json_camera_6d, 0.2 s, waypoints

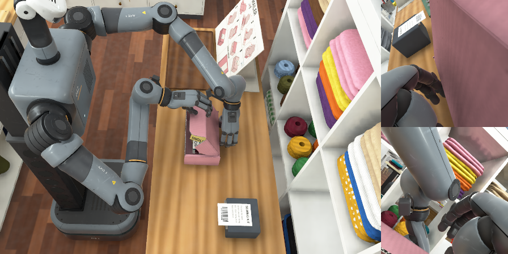R 38 -62 1181, 52 49 69, 85 -25 -46, 36, tips 17 21 124, 26 73 125, 6 73 125, -15 73 121. L 128 30 1328, -13 45 89, -10 -89 44, 64, tips 17 -6 124, 27 -87 124, 6 -87 125, -16 -87 121. Base. Camera 1991, 5 -55 -83
{"right": {"position": [0.038, -0.062, 1.181], "rotation": [0.051, -0.831, 0.553, 0.851, -0.254, -0.460], "gripper": 0.036, "thumb": [0.017, 0.021, 0.124], "index": [0.026, 0.073, 0.125], "middle": [0.006, 0.073, 0.125], "ring": [-0.015, 0.073, 0.121]}, "left": {"position": [0.128, 0.030, 1.328], "rotation": [-0.987, 0.031, -0.155, -0.097, -0.894, 0.437], "gripper": 0.064, "thumb": [0.017, -0.006, 0.124], "index": [0.027, -0.087, 0.124], "middle": [0.006, -0.087, 0.125], "ring": [-0.016, -0.087, 0.121]}, "base": [0.000, 0.000, 0.000]}

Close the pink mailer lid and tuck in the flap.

{"right": {"position": [0.030, -0.053, 1.194], "rotation": [0.051, -0.831, 0.554, 0.850, -0.255, -0.461], "gripper": 0.035, "thumb": [0.017, 0.021, 0.124], "index": [0.026, 0.072, 0.124], "middle": [0.006, 0.073, 0.125], "ring": [-0.015, 0.073, 0.121]}, "left": {"position": [0.128, 0.030, 1.328], "rotation": [-0.987, 0.031, -0.155, -0.097, -0.894, 0.437], "gripper": 0.064, "thumb": [0.017, -0.007, 0.124], "index": [0.027, -0.086, 0.124], "middle": [0.006, -0.087, 0.125], "ring": [-0.016, -0.087, 0.121]}, "base": [0.000, 0.000, 0.000]}
